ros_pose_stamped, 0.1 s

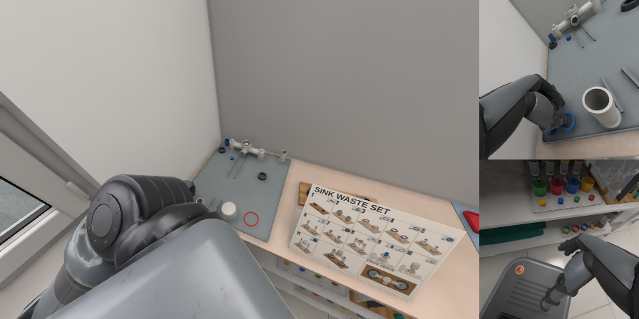R 190 -65 586, -37 37 -85, 90 -9 -43, 96, tips 17 -13 122, 29 106 123, 6 107 125, -18 107 121. L 150 564 855, 1 0 -100, -68 -73 -1, 14, tips 17 -32 123, 25 -62 124, 6 -62 124, -13 -40 66. Base. Head 54 46. Camera 97 65 1571, 41 56 -72, 81 -59 0
right_pose: {position: {x: 0.1904, y: -0.0654, z: 0.5863}, orientation: {x: -0.737, y: -0.618, z: 0.023, w: 0.272}}
right_gripper: {position: 0.0960}
right_thumb: {thumb_x: 0.0169, thumb_y: -0.0127, thumb_z: 0.1219}
right_index: {index_x: 0.0291, index_y: 0.1060, index_z: 0.1235}
right_middle: {middle_x: 0.0056, middle_y: 0.1071, middle_z: 0.1246}
right_ring: {ring_x: -0.0180, ring_y: 0.1069, ring_z: 0.1210}
left_pose: {position: {x: 0.1501, y: 0.5636, z: 0.8550}, orientation: {x: -0.931, y: 0.366, z: -0.003, w: 0.003}}
left_gripper: {position: 0.0138}
left_thumb: {thumb_x: 0.0169, thumb_y: -0.0320, thumb_z: 0.1232}
left_index: {index_x: 0.0249, index_y: -0.0623, index_z: 0.1244}
left_middle: {middle_x: 0.0056, middle_y: -0.0622, middle_z: 0.1245}
left_ring: {ring_x: -0.0131, ring_y: -0.0401, ring_z: 0.0665}
base: {forward: 0.0000, left: 0.0000, turn_left: 0.000}
head: {pan: 0.943, tilt: 0.800}

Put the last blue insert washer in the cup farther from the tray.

right_pose: {position: {x: 0.1905, y: -0.0653, z: 0.5863}, orientation: {x: -0.737, y: -0.618, z: 0.023, w: 0.272}}
right_thumb: {thumb_x: 0.0168, thumb_y: -0.0127, thumb_z: 0.1219}
right_index: {index_x: 0.0291, index_y: 0.1059, index_z: 0.1235}
right_middle: {middle_x: 0.0056, middle_y: 0.1070, middle_z: 0.1246}
right_ring: {ring_x: -0.0180, ring_y: 0.1068, ring_z: 0.1211}
left_pose: {position: {x: 0.1495, y: 0.5629, z: 0.8429}, orientation: {x: -0.931, y: 0.366, z: -0.003, w: 0.003}}
left_gripper: {position: 0.0135}
left_thumb: {thumb_x: 0.0172, thumb_y: -0.0317, thumb_z: 0.1230}
left_index: {index_x: 0.0247, index_y: -0.0624, index_z: 0.1244}
left_middle: {middle_x: 0.0056, middle_y: -0.0616, middle_z: 0.1246}
left_ring: {ring_x: -0.0131, ring_y: -0.0401, ring_z: 0.0666}
head: {pan: 0.940, tilt: 0.799}
